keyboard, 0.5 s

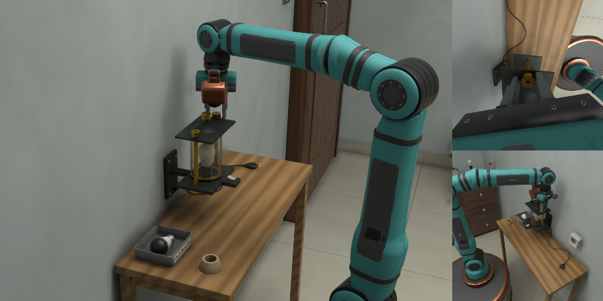R -21 631 1642, 0 100 0, 100 0 -5, 34. Camera 1662, 1 41 91, 100 -1 0

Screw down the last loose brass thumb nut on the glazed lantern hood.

> e11 x33
